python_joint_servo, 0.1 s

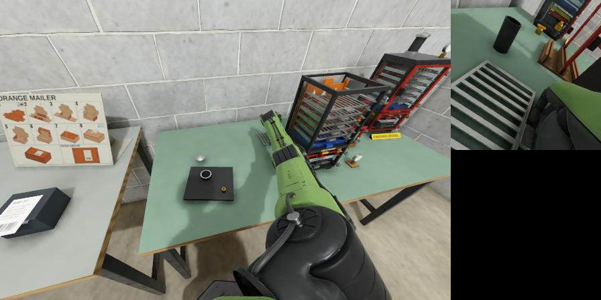R joints 41 53 38 -86 82, 404 -733 717, 2 -2 -100, -50 -87 1, 29, tips 16 17 107, 16 77 108, 7 44 74, -10 40 66. Torso joints 513. Base. Head -42 42. Camera 112 -56 1276, 56 -50 -67, -67 -74 0
arm.servo_j([0.721, 0.918, 0.665, -1.492, 1.432])
arm.gripper.move(0.029)
arm.move_thumb(0.016, 0.017, 0.107)
arm.move_index(0.016, 0.077, 0.108)
arm.move_middle(0.007, 0.044, 0.074)
arm.move_ring(-0.010, 0.040, 0.066)
torso.move(0.513)
base.move(0.000, 0.000, 0.000)
head.move(-0.732, 0.728)

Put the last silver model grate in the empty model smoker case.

arm.servo_j([0.722, 0.918, 0.666, -1.493, 1.432])
arm.gripper.move(0.027)
arm.move_thumb(0.017, 0.020, 0.107)
arm.move_index(0.017, 0.075, 0.108)
